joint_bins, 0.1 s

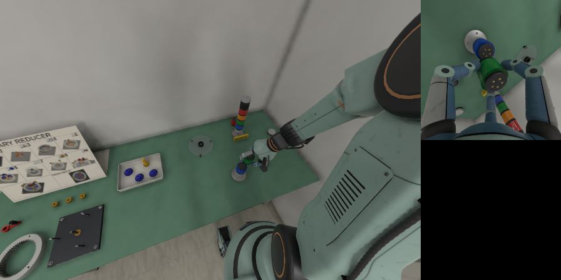R joints 22 10 139 53 33 -101, 325 -30 172, 19 35 -92, 81 46 35, 45, tips 0 -30 145, 26 14 145, -28 16 146. Torso joints 286. Base. Camera 44 199 748, 58 -10 -81, -17 -99 0

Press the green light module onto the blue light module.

124 127 126 122 129 133 53 128 128 128 128 128 128 128 128 128 128 128 128 128
